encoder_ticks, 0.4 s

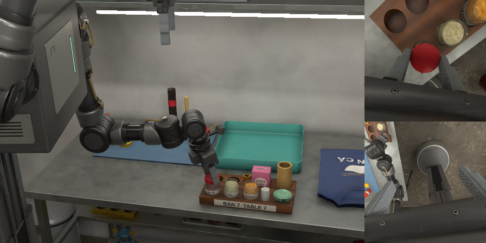R joints 157 -5 -119 99 -37 60 -154, 385 33 657, 0 0 -100, 0 -100 0, 110. L joints 1 9 -7 102 17 -89 18, 465 321 90, 24 13 -96, 46 -89 0, 49. Torso joints 923. Base. Camera 531 -1203 1004, -9 90 -42, 100 8 -5
3836,1992,696,3173,1622,2733,297,110,2063,2148,1969,3205,2241,1033,2253,49,923,0,0,2048

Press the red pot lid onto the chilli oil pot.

3832,1985,690,3161,1622,2738,291,110,2068,2125,1997,3160,2230,1067,2233,39,923,0,0,2048
